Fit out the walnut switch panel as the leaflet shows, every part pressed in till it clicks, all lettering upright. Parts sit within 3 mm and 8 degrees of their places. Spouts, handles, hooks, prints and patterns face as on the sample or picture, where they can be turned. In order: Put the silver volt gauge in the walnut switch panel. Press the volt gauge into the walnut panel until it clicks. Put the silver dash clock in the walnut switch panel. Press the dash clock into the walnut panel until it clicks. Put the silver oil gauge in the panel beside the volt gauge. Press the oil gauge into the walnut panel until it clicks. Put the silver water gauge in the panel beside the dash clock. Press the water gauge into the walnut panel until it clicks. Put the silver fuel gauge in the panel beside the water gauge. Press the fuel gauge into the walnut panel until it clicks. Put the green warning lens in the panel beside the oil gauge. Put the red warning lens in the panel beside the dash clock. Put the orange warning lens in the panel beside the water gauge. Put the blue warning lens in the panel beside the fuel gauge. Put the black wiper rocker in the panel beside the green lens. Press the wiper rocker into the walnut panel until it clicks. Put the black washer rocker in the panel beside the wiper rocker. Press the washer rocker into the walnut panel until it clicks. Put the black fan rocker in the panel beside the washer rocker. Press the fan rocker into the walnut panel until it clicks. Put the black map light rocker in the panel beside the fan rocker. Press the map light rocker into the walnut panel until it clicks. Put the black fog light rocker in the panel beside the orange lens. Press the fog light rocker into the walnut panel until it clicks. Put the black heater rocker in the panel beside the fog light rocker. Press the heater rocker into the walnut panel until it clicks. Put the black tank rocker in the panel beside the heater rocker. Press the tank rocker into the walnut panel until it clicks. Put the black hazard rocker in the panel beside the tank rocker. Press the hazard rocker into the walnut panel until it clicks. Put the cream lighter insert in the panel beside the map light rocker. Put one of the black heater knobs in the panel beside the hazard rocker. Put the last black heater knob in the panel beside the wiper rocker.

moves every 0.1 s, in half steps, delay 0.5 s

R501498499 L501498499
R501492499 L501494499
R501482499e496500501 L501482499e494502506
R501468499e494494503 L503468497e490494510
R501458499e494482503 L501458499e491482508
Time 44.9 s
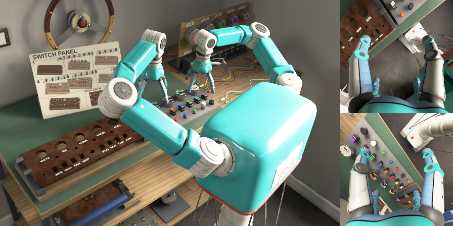C538 R546719585500600500433500425126t500427623i572500623m500572623r428500623e608677623 L495696533500600501567499574126t500573623i573500623m500427623r427500623e472655465

R501450499e494474500 L501448499e494474508
R501444499e496468498 L501442499e497470508
R501446499e496466498 L503446500e498468507
R501454499e497468500 L501456499e498470504
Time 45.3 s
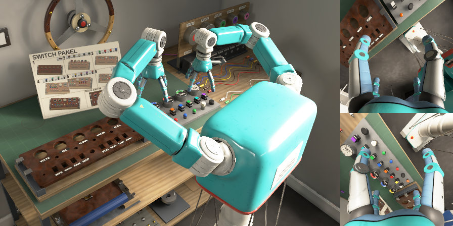C538 R546717585500600500433500425126t500427623i572500623m500572623r428500623e607677623 L495693533500600501567499574126t500573623i573500623m500427623r427500623e471655466

R501458499e497470500 L501458499e497470503
R501456499e497468500 L501456499e498468504
R501458499e497468500 L501456499e498470504
R501460499e497470500 L501460499e497472503
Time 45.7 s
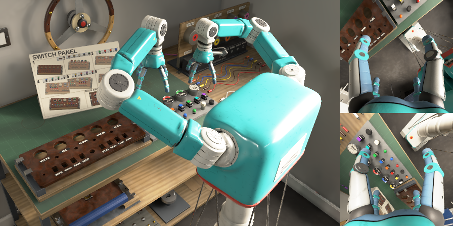C538 R546705585500600500433500425126t500427623i572500623m500572623r428500623e606671623 L495682533500600501567499574126t500573623i573500623m500427623r427500623e470650467

R501460499e497472500 L501460499e498472504
R501460499e497472500 L501460499e498472504
R501464499e497474500 L501464499e497476506
R501468499e497478500 L501468499e494478506
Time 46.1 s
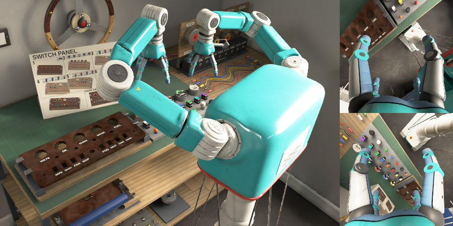C538 R546696585500600500433500426126t500427623i572500623m500572623r428500623e605664622 L495673533500600501567499574126t500573623i573500623m500427623r427500623e470643468

R501480499e499488501 L501480499e493486504
Re499498501 Le497498503
hold
hold
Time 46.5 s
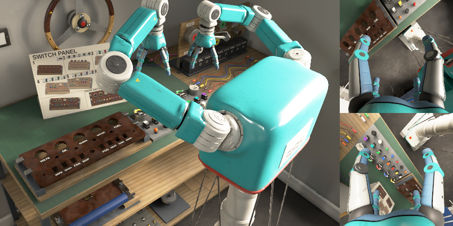C538 R546688585500600500433500425126t500427623i572500623m500572623r428500623e605657622 L495665533500600501567499574126t500573623i573500623m500427623r427500623e469637469

hold
hold
B498500497
B490500488
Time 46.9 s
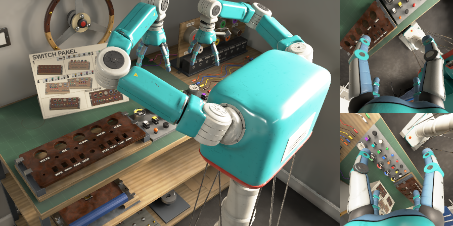C538 R546685585500600500433500426126t500427623i572500623m500572623r428500623e604654622 L495662533500600501567499574126t500573623i573500623m500427623r427500623e468634470

B478501472
B466501458
R512492492 L513492493 B457500447
B450499435
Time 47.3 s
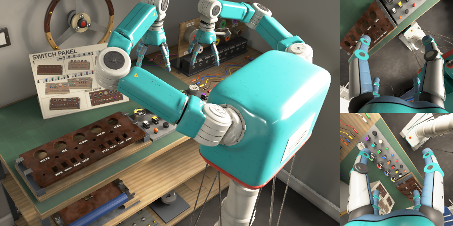C538 R546685585500600500433500426126t500427623i572500623m500572623r428500623e604654622 L495662533500600501567499574126t500573623i573500623m500427623r427500623e468634470

R500498500 B444499422
R503498500 L501498501 B443498415
B444498410
R500498500 B448497409
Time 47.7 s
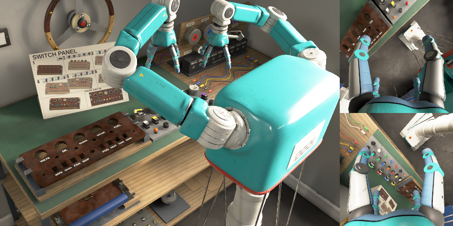C538 R561685580500600500427500431126t500427623i572500623m500572623r428500623e619654614 L507662532501600501573499569126t500573623i573500623m500427623r427500623e473634471

B455495417
L497498503500502500500 B465494426
L496500504 B475493438
L496500501500500500500 B488492453
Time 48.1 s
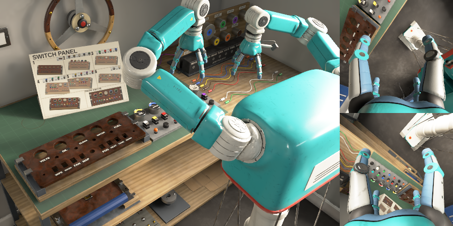C538 R592685564499600500417500444126t500427623i572500623m500572623r428500623e653654590 L530661527501600501583499556126t500573623i573500623m500427623r427500623e486634472

R496498504
R497500506
R494500500 L496498501
R497496491
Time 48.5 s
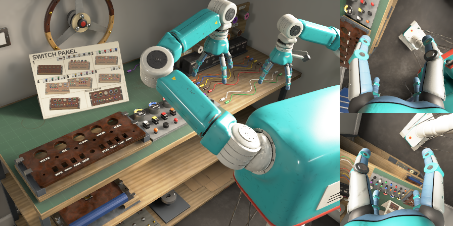C538 R616685550499600500410499457126t500427623i572500623m500572623r428500623e681654564 L549661522500600501591499542126t500573623i573500623m500427623r427500623e498634474

hold
hold
hold
hold
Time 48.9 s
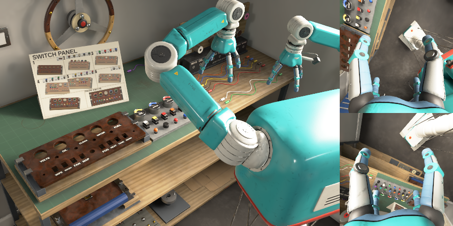C538 R622685549500600500407499463126t500427623i572500623m500572623r428500623e691654556 L554662526501600500593499536126t500573623i573500623m500427623r427500623e502634481

hold
B500500500
B504500498
B516500492
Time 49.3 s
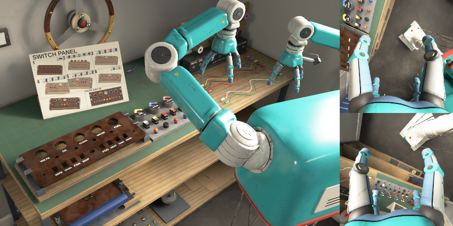C538 R623685548499600500407500463126t500427623i572500623m500572623r428500623e691654556 L554661525500600501593499536126t500573623i573500623m500427623r427500623e502634480

B528500488
B539500488
B548500481
B554500473
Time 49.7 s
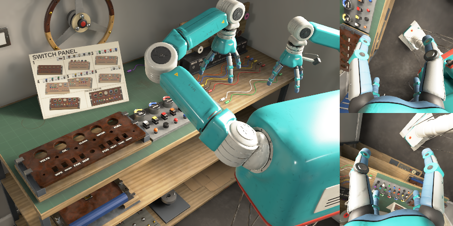C538 R623685548500600500407500463126t500427623i572500623m500572623r428500623e692654555 L554662524501600501593499536126t500573623i573500623m500427623r427500623e502634480

B560499470
B563498469
R501500504 B563497469
B561496472
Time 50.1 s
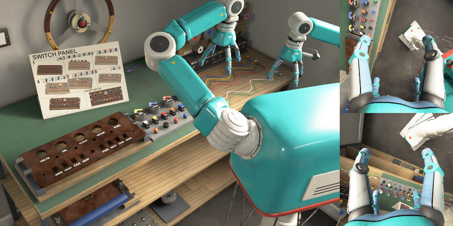C538 R625685560499600500405500469126t500427623i572500623m500572623r428500623e694654562 L555661541500600501595499530126t500573623i573500623m500427623r427500623e500634496

B556496480
B550495489
B542494495
B531494504
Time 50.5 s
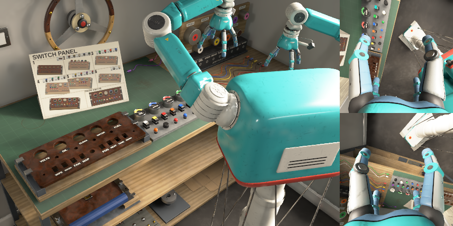C538 R630685587500600500402500482126t500427623i572500623m500572623r428500623e699654581 L558662578501600500599499517126t500573623i573500623m500427623r427500623e498634544

B519493513
R499494490
hold
hold
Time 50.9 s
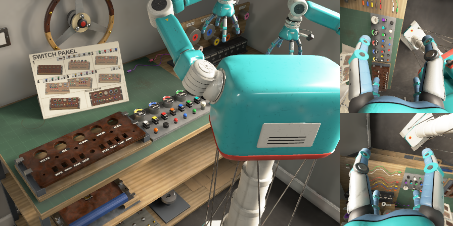C538 R636685604500600500400500492126t500427623i572500623m500572623r428500623e704654590 L564662602501600500600499507126t500573623i573500623m500427623r427500623e500634571

hold
hold
hold
hold
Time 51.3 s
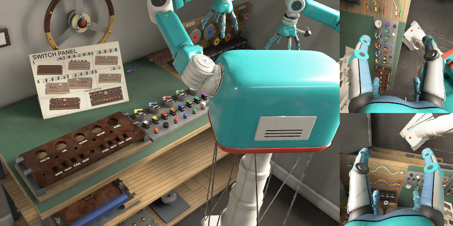C538 R635685610500600500400500491126t500427623i572500623m500572623r428500623e703654598 L562662607501600500600499509126t500573623i573500623m500427623r427500623e500634580

hold
hold
hold
B500500500
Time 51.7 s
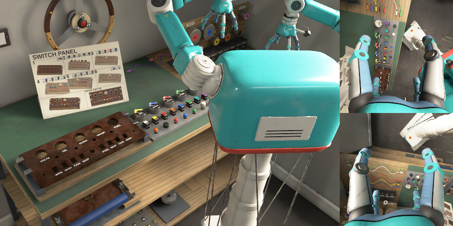C538 R635685611500600500400500491126t500427623i572500623m500572623r428500623e703654598 L562662607501600500600499509126t500573623i573500623m500427623r427500623e500634579

L502498496499500499500
L509500492497500494500
L514504492496498490500
L517508492492496486500e493506498
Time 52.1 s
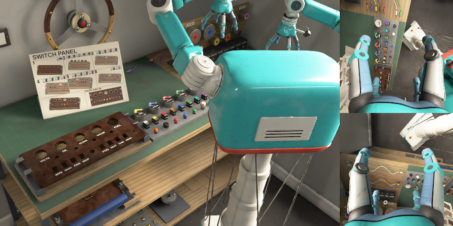C538 R635685611500600500400500491126t500427623i572500623m500572623r428500623e703654598 L562662607501600500600499509126t500573623i573500623m500427623r427500623e500634579

L524508488491496481500e492504497
L532508484488496476500e490510498
R502496496 L536506480484494471500e489516500
L540504478481490468500e486520500
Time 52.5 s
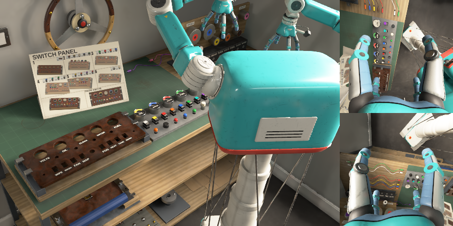C538 R635685610500600500400500491126t500427623i572500623m500572623r428500623e703654598 L563662606504600499600496509126t500573623i573500623m500427623r427500623e500634579

L546502479477486464500e484518498
L550496477474484461500e483520497
L552488479471480458500e483524497
L551478482466476455500e479528495
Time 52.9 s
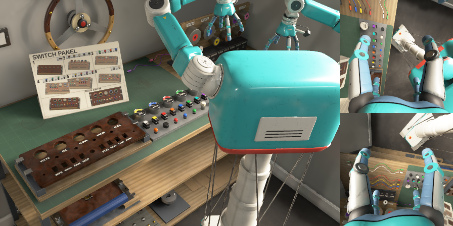C538 R635685610500600500400500491126t500427623i572500623m500572623r428500623e703654599 L571664603522597489597479514126t500573623i573500623m500427623r427500623e497637579

L548470487462472454500e478526494
L547462497457468452500e480524494
L541454508455464452500e479528492
L533450521449460452500e478532491
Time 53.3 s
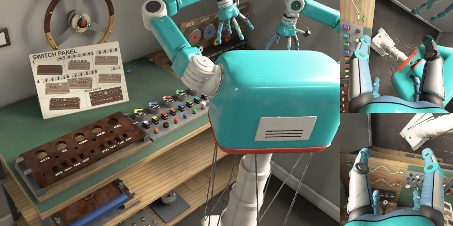C538 R635685611500600500400500491126t500427623i572500623m500572623r428500623e703654599 L581664599547586478587460529126t500573623i573500623m500427623r427500623e495640579

L523448536443456452500e476532489
L511450555439452453500e473534487
L497458572436448456500e475530485
L482472586433444459500e478532485
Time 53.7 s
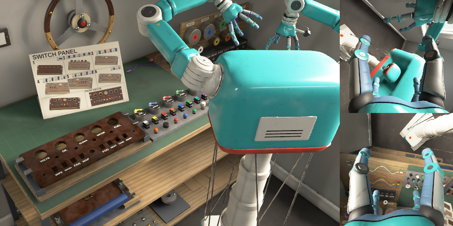C538 R635685611500600500400500491126t500427623i572500623m500572623r428500623e703654599 L592657598578555471560447560126t500573623i573500623m500427623r427500623e491645577

L465488597430442461500e475534482
L449510606427440464500e472536479
L435534609423438468500e475532480
L424560603420438471500
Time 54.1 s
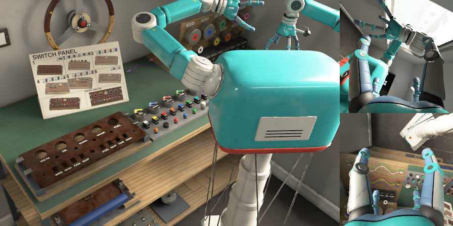C538 R635685611500600500400500491126t500427623i572500623m500572623r428500623e703654598 L596645609598512487516468593126t500573623i573500623m500427623r427500623e486652575

Re500502500 L413586591420438474500e478528477
L403608575421438478500e477530475
L401628552420440485500e482528478
L396642530420440488500
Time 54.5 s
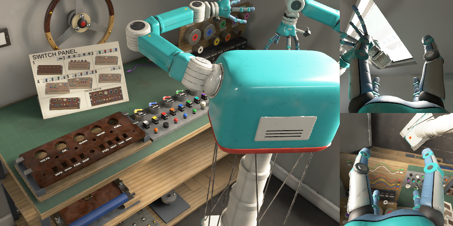C538 R635685611500600500400500491126t500427623i572500623m500572623r428500623e703654598 L587645632594489532471523593126t500573623i573500623m500427623r427500623e480658572

L400648502421442492500
L403646482424444495500e486524480
L413626472431448500500e492526488
L427604470438454501500e499528496
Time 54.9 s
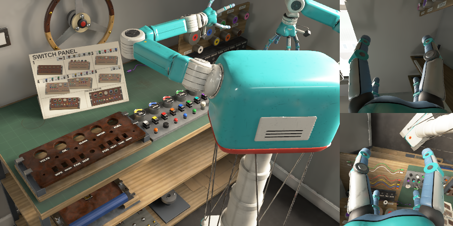C538 R635685610500600500400500491126t500427623i572500623m500572623r428500623e703654598 L566667652568507573448575541126t500573623i573500623m500427623r427500623e475665567

L440586469445460503500e506536500
L450574462448464503500e507534502
L456570451449468501500e507530502
L463558447452472502500e507532499
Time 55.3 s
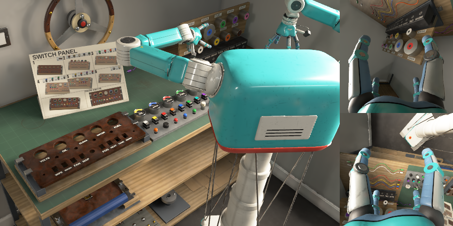C538 R635685610500600500400500491126t500427623i572500623m500572623r428500623e703654598 L544700652535550579451582470126t500573623i573500623m500427623r427500623e471670561

L470548443455476504500e508530500
L475542441457480505500e507528499
L475534444462484503500e506526497
L474526450465486503500e504522496
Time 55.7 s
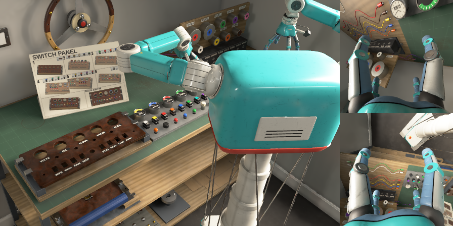C538 R635685610500600500400500491126t500427623i572500623m500572623r428500623e703654598 L530721644514580558466559427126t500573623i573500623m500427623r427500623e472677561

L476520454470488503500e503520494
L478514460476488504500e500514494
L483510467479490504500e500512494
L485506473483494502500e502510496
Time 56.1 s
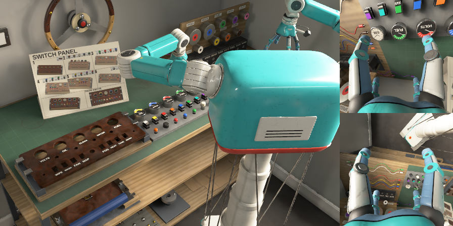C538 R635685610500600500400500491126t500427623i572500623m500572623r428500623e703654598 L524732631505596529480530407126t500573623i573500623m500427623r427500623e473683560

R499498499 L491504479489496503500e500508497
L493502487493498501500
L497498494
hold
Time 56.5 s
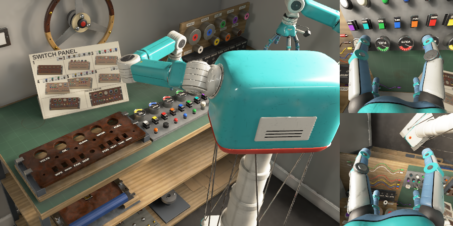C538 R635685610500600500400500491126t500427623i572500623m500572623r428500623e703654598 L518737621501600508489508401126t500573623i573500623m500427623r427500623e473688559

hold
hold
hold
hold
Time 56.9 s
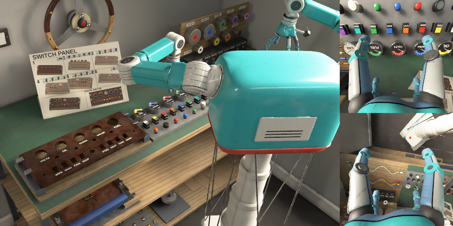C538 R635685611500600500400500491126t500427623i572500623m500572623r428500623e703655598 L517738617500600500491500400126t500573623i573500623m500427623r427500623e473689558

L500496497
hold
L500496497
hold
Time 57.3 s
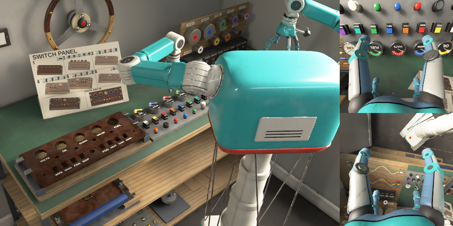C538 R635685611500600500400500491126t500427623i572500623m500572623r428500623e703655598 L517738617500600500491500400126t500573623i573500623m500427623r427500623e473689558

hold
L497516500t500494500i494500500m500506500r506500500
L494538500500498500500t500488500i488500500m500512500r512500500
L490558498t500489500i489500500m500511500r512500500
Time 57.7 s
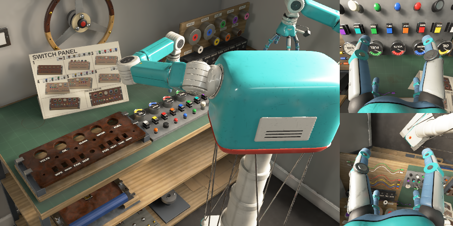C538 R635685610500600500400500491126t500427623i572500623m500572623r428500623e703655598 L517738617500600500491500400126t500573623i573500623m500427623r427500623e473689558

L490566498500498500500t500491500i489500500m500511500r511500500
L492562500t500494500i489500500m500511500r511500500
L494548500t500495500i489500500m500511500r511500500
L497528497t500495500i489500500m500511500r511500500
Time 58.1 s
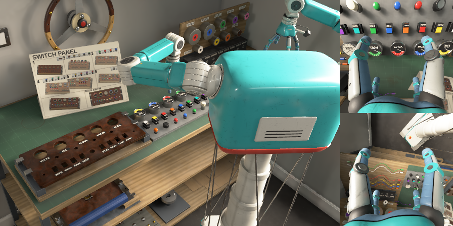C538 R635685610500600500400500491126t500427623i572500623m500572623r428500623e703655598 L516741617500600500491500400124t500569623i569500624m500431624r431500624e473690558

L499508499t500494500i489500500m500511500r511500500
Lt500492500i490500500m500510500r509500500
L501498499t500491500i495500500m500505500r505500500
Lt500491500i496500500m500504500r503500500
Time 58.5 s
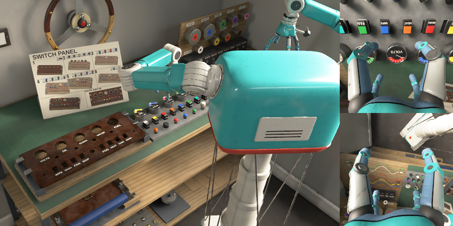C538 R635685611500600500400500491126t500427623i572500623m500572623r428500623e703655598 L514755617500600499492499400098t500557624i554500624m500446624r446500624e475696556

Lt500499500i499500500m500501500
Lt500496499i487500498m500513498r513500498
L500498497501498499500t500496500i499500500m500501500r501500500
L500510497t500489498i488500497m500512497r512500497
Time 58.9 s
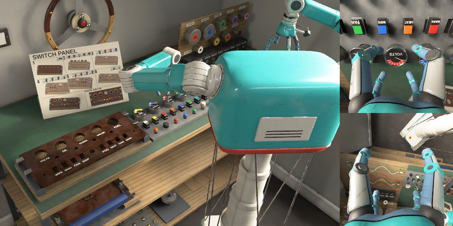C538 R635685610500600500400500491126t500427623i572500623m500572623r428500623e703655598 L514757617500600500492500400078t500549624i542500624m500458624r458500624e475697556

L499524499t500498500i505500500m500495500r495500500
L501528499500498500500
L501522499
L500512497
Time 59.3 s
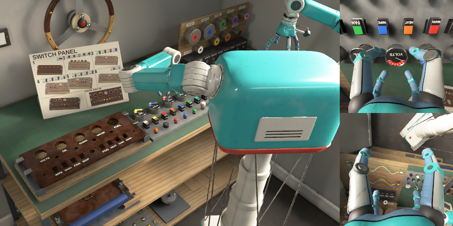C538 R635685611500600500400500491126t500427623i572500623m500572623r428500623e703655598 L514757617500600500493500400065t500543623i535500623m500465623r465500623e475697556

hold
hold
hold
L500498500t500495500i495500500m500505500r505500500
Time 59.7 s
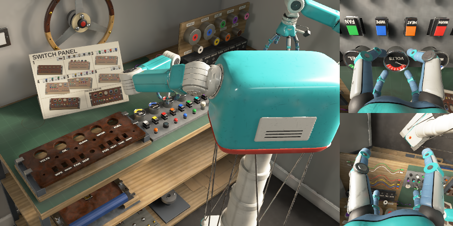C538 R635685611500600500400500491126t500427623i572500623m500572623r428500623e703655598 L514763617500600500494500400063t500539623i537500623m500463623r462500623e476700555

L500500500
Lt500495500
Lt500495500i495500500m500505500r505500500
Lt500499500
Lt500501500i501500500m500499500r504500500
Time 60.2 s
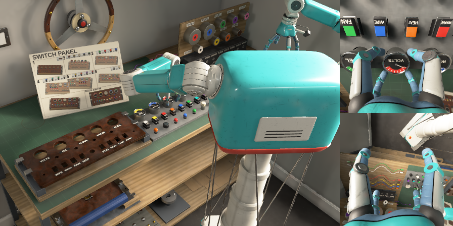C538 R635685611500600500400500491126t500427623i572500623m500572623r428500623e703655598 L514764617500600500494500400065t500539623i539500623m500461623r461500623e476700555

Lt500493498i491500498m500509498r509500498
Lt500484495i480500494m500519494r518500494
Lt500480492i472500489m500528489r527500489
L500496500t500481493
L500488500m500526490
L500476497
L499458496
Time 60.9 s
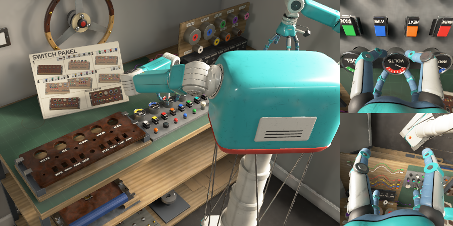C538 R635685611500600500400500491126t500427623i572500623m500572623r428500623e703655598 L514764617500600500494500400053t500533623i534500623m500467623r468500623e477701555

L492442491
L472434477
L454436458
L438454443
L430470434
